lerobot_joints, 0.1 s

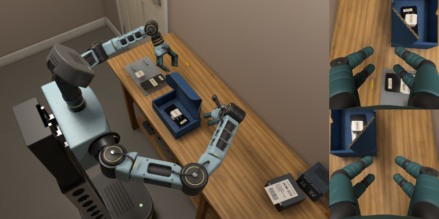R joints 82 50 -80 81 -69 70 -153, 572 -179 179, 11 56 -82, 99 -6 10, 37, tips 19 -27 131, 19 26 131, -19 25 131, -19 -26 131. L joints 55 40 -36 81 -95 90 -150, 570 189 178, 12 -56 -82, -99 -7 -10, 35, tips 19 26 131, 19 -26 131, -19 -26 131, -19 26 131. Torso joints 702. Base. Camera 26 -693 1252, 28 50 -82, 85 -53 -3
{"right_j1.pos": 82.3, "right_j2.pos": 50.4, "right_j3.pos": -80.1, "right_j4.pos": 80.8, "right_j5.pos": -68.5, "right_j6.pos": 70.4, "right_j7.pos": -152.6, "right_grip.pos": 33, "right_thumb_x.pos": 18.8, "right_thumb_y.pos": -26.5, "right_thumb_z.pos": 130.9, "right_index_x.pos": 18.6, "right_index_y.pos": 26.3, "right_index_z.pos": 131.1, "right_middle_x.pos": -18.6, "right_middle_y.pos": 25.5, "right_middle_z.pos": 130.9, "right_ring_x.pos": -18.6, "right_ring_y.pos": -26.0, "right_ring_z.pos": 130.6, "left_j1.pos": 55.0, "left_j2.pos": 39.9, "left_j3.pos": -36.2, "left_j4.pos": 81.3, "left_j5.pos": -94.6, "left_j6.pos": 90.0, "left_j7.pos": -150.0, "left_grip.pos": 32, "left_thumb_x.pos": 18.6, "left_thumb_y.pos": 25.6, "left_thumb_z.pos": 131.5, "left_index_x.pos": 18.6, "left_index_y.pos": -25.9, "left_index_z.pos": 131.1, "left_middle_x.pos": -18.6, "left_middle_y.pos": -25.6, "left_middle_z.pos": 130.7, "left_ring_x.pos": -18.6, "left_ring_y.pos": 25.6, "left_ring_z.pos": 130.7, "t1.pos": 701.7, "forward.pos": 0.0, "left.pos": 0.0, "turn_left.pos": 0.0}

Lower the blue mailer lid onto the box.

{"right_j1.pos": 83.0, "right_j2.pos": 48.8, "right_j3.pos": -80.3, "right_j4.pos": 79.2, "right_j5.pos": -69.1, "right_j6.pos": 71.6, "right_j7.pos": -153.8, "right_grip.pos": 33, "right_thumb_x.pos": 18.9, "right_thumb_y.pos": -26.7, "right_thumb_z.pos": 130.6, "right_index_x.pos": 18.6, "right_index_y.pos": 26.9, "right_index_z.pos": 131.1, "right_middle_x.pos": -18.6, "right_middle_y.pos": 25.5, "right_middle_z.pos": 130.8, "right_ring_x.pos": -18.6, "right_ring_y.pos": -26.1, "right_ring_z.pos": 130.5, "left_j1.pos": 57.1, "left_j2.pos": 38.6, "left_j3.pos": -37.5, "left_j4.pos": 79.2, "left_j5.pos": -95.5, "left_j6.pos": 91.6, "left_j7.pos": -151.7, "left_grip.pos": 32, "left_thumb_x.pos": 18.7, "left_thumb_y.pos": 26.1, "left_thumb_z.pos": 131.0, "left_index_x.pos": 18.6, "left_index_y.pos": -26.3, "left_index_z.pos": 131.2, "left_middle_x.pos": -18.6, "left_middle_y.pos": -25.9, "left_middle_z.pos": 130.8, "left_ring_x.pos": -18.6, "left_ring_y.pos": 25.1, "left_ring_z.pos": 130.5, "t1.pos": 701.6, "forward.pos": 0.0, "left.pos": 0.0, "turn_left.pos": 0.0}
